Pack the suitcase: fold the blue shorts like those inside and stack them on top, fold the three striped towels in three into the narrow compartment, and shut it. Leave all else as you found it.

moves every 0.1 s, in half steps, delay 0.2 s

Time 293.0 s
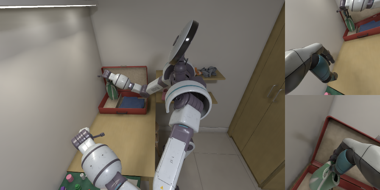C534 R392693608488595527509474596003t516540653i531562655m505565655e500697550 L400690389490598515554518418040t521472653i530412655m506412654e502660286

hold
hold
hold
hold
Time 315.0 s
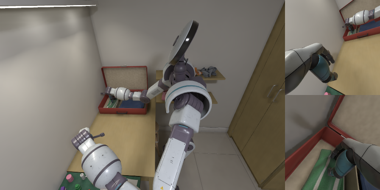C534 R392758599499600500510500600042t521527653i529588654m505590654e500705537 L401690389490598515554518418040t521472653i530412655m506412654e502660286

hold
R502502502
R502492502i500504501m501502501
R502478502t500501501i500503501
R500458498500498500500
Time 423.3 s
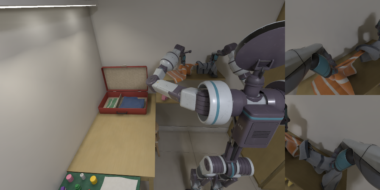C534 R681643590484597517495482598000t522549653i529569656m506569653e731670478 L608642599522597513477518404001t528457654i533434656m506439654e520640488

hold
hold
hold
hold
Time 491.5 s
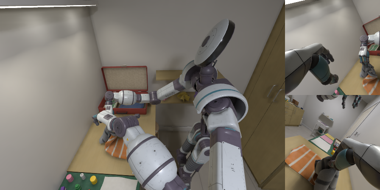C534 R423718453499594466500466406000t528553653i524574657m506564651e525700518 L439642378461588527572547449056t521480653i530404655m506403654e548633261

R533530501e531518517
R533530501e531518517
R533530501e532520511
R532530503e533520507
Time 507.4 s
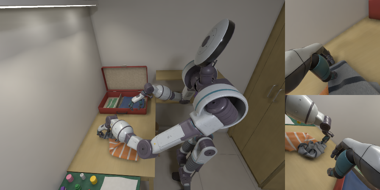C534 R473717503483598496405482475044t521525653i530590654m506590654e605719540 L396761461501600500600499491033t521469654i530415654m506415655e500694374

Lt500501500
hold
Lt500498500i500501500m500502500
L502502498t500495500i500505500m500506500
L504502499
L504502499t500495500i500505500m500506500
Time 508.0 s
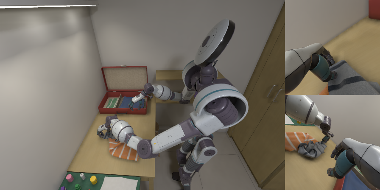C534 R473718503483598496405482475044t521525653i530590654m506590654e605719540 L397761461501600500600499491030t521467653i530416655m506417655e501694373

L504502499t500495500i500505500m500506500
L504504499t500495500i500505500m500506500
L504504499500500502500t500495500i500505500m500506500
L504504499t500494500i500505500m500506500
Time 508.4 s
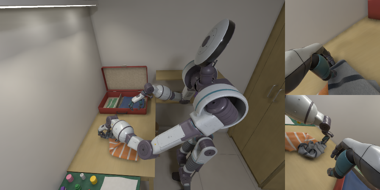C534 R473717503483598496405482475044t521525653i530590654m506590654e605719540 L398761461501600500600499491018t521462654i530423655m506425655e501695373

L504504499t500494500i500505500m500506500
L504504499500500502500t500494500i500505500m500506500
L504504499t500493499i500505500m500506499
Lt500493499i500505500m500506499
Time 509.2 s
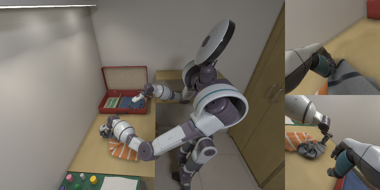C534 R473717503483598496405482475044t521525653i530590654m506590654e605719540 L400761460499600500600501491000t521455654i530432656m505436655e502696371

Lt502479493i499511495m501507497
Lt503469489i499517492m501509495
Lt503467488i499518491m501510495
hold
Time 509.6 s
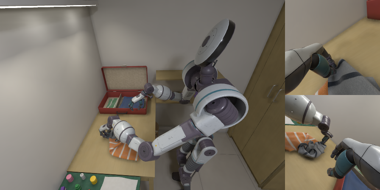C534 R474718503483598496405482475044t521525653i530590654m506590654e605719540 L400761460499600500600501491000t522454654i530434655m506438655e502696371

hold
L498492502502502502500e494496490
L498478502501504504500
L497460503501506506500
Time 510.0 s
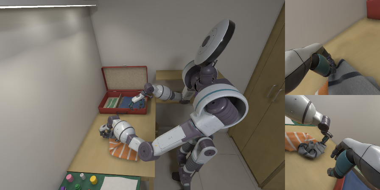C534 R473718503483598496405482475044t521525653i530590654m506590654e605719540 L400761461499600500600501490000t522452654i530433655m505438655e502696370

L497446503501508506500
L497440505502508509500
L497440505502510509500
L497438505502508509500e491484477
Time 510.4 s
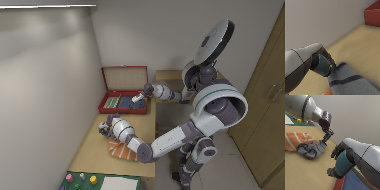C534 R473717503483598496405482475044t521525653i530590654m506590654e605719540 L399750461493600501599507485000t522452654i530433655m505438655e500694366

L497436505504506511500i499521491e491484477
L496436507503508513500e493488478
L497438505504508511500e492490480
L497436505504506511500e492488482
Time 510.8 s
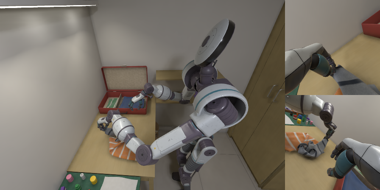C534 R473717503483598496405482475044t521525653i530590654m506590654e605719540 L398736463485599503597516479000t521452654i527433655m505438655e499691361

L497436505503506513500
L499440506503506513500
L499438506504506511500
L497434505504506511500
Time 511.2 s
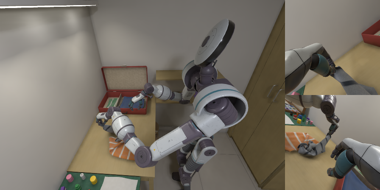C534 R473717503483598496405482475044t521525653i530590654m506590654e605719540 L397722464476597507593525475000t521452654i526433655m505438655e497689357

L497436505503506513500e489482483
L496438507503508513500
L497440505504508511500
L497444505504506511500
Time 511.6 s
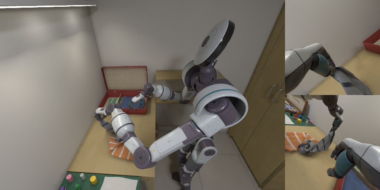C534 R473717503483598496405482475044t521525653i530590654m506590654e605719540 L396707466467594511589535471000t521451654i526433655m505438655e495685354

L499452506504504509500
L499464504503504507500
L499474504501502504500
L500488502502502502500
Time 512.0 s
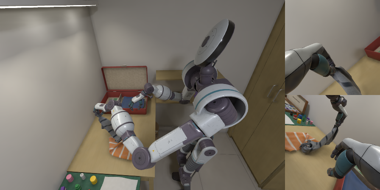C534 R473717503483598496405482475044t521525653i530590654m506590654e605719540 L395696467461591514586541469000t521451654i526432655m505438655e494683352

hold
hold
hold
hold
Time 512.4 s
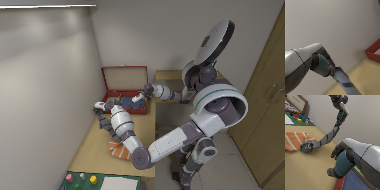C534 R473717503483598496405482475044t521525653i530590654m506590654e605719540 L395695467460591515585542468000t521451654i526432655m505438655e494683352

L500500500
hold
hold
hold
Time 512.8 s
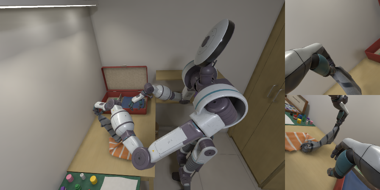C534 R473717503483598496405482475044t521525653i530590654m506590654e605719540 L395695467460591515585542468000t521451654i526432655m505438655e494683352

hold
hold
hold
hold
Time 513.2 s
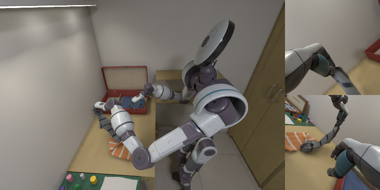C534 R473717503483598496405482475044t521525653i530590654m506590654e605719540 L395695467460591515585542468000t521451654i526432655m505438655e494683352

hold
hold
hold
hold
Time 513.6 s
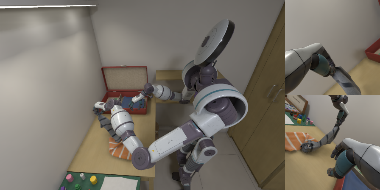C534 R473717503483598496405482475044t521525653i530590654m506590654e605719540 L395695467460591515585542468000t521451654i526432655m505438655e494683352

hold
hold
hold
hold
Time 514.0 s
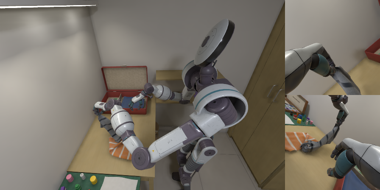C534 R473717503483598496405482475044t521525653i530590654m506590654e605719540 L395695467460591515585542468000t521451654i526432655m505438655e494683352

hold
hold
R494500501t500504500i500497500m500497500 L492500508
R489500504t501503500i500499500m500499500 L485502519e489488520
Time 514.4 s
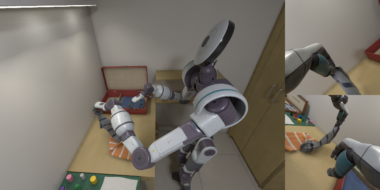C534 R473717503483598496405482475044t521525653i530590654m506590654e605719540 L395695467460591515585542468000t521451654i526432655m505438655e494683352

R480500506500502500500t501510498i500495499m500497499 L477508530498500498500
R474500508t500501500i500499500m500499500 L470512532
R465502511498504500500t500503500i500498500m500499500 L468522534497500495500
R459500511t500497501i500502501m500500501 L469530530497500493500
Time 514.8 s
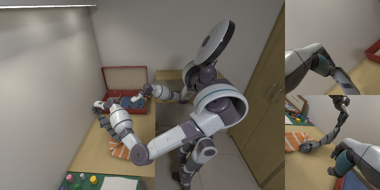C534 R469717504483598496405483476034t522532652i529586654m506587654e601719540 L390696473462591514585541468000t521451654i526432655m505438655e492681359

R455498508500504500500t500501500i500499500 L475538513499500496500
R455498508t500498500i501500500 L483548494499500496500
R459500507502504502500 L489552483499500496500
R462498506502504502500 L491548475499498496500e507508489
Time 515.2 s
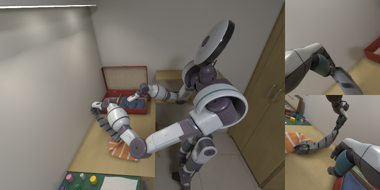C534 R460718506484599496404483479036t522531653i530586654m506588655e592719539 L385705476466593512587536467000t521451654i526432655m505438655e491680365

R460500503500504500500 L492548470499498496500
R458500505500504500500e462504485 L493546468499498496500
R458500505 L492544461
R460500503500504502500 L491538457498498498500
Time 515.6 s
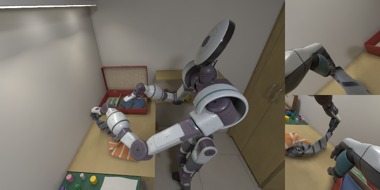C534 R452717507483599497403483481037t521529653i530587654m506587655e586719538 L383714471469594511589533468000t521452654i526432655m505438655e492682364

R460498503 L492532455499498496500
R463498502500502500500 L496534456499498496500
R463502502 L494534454499496496500
R463502502502502500500 L492532453e506502473
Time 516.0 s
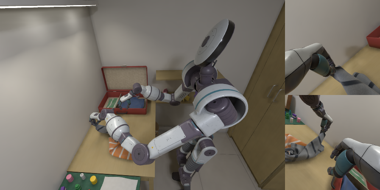C534 R442717508483598497403483483038t521529653i530587654m506587655e576718536 L382724460471595510590530469000t521452654i526433655m505438655e494685357

R461502500502504500500 L492530453498498498500
R462504498 L494532452499498496500
R462504498500502498500 L496534454499498496500
R462504498 L494534454499498496500
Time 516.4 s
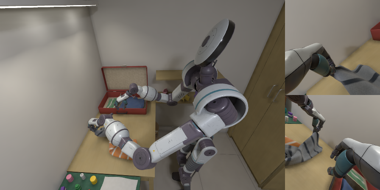C534 R434718508483599498403483485038t521529653i530587654m506587655e568717533 L380731450474596508592528471000t521452654i526433655m505438655e496686352

R460504495500502500500 L494532454499498496500
R461508493 L496534454
R459506493500502500500 L496532454498498498500
R461508491 L494532452498496498500e505500477
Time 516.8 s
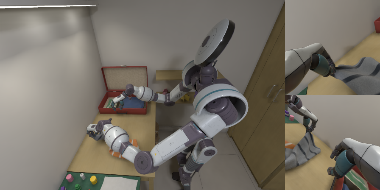C534 R425719507485599498402485486038t521529653i530587654m506587655e560716531 L379738440476597507593525472000t521452654i526433655m505438655e498687347

R461508491500502500500 L494532454
R461508491 L496534454499498496500
R463506490502502500500 L495528458
R469506491 L496522464500498498500
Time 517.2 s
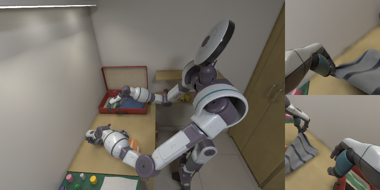C534 R416721505486599498402485487038t521529653i530587654m506587655e553714527 L378746429478597506594523473000t521452654i526433655m505438655e500688342

R479506493500502500500 L498518471
R484504497 L499512479
hold
R498500500500500500500 L500502498
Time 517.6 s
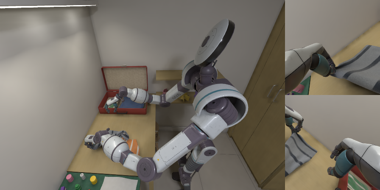C534 R411722503486599498402486488038t521529653i530587654m506587655e548713525 L378749423479598506594522474000t521452654i526433655m505438655e502688339

hold
hold
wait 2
R490502490m500498500
R478502479500500498500t500501500i499500500m500499499
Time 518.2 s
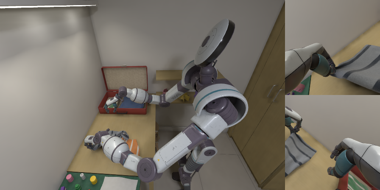C534 R411722503486599498402486488038t521529653i530587654m506587655e548713525 L378750422479598506594522474000t521452654i526433655m505438655e502688339

R467502466501500496500t500506499i499497499m500498499
R459504456501502496500t500502500i500498500m500499500
R454510451501502496500t500503500i500498500m500498500
R453512446501500496500t501507499i500496500m500497500
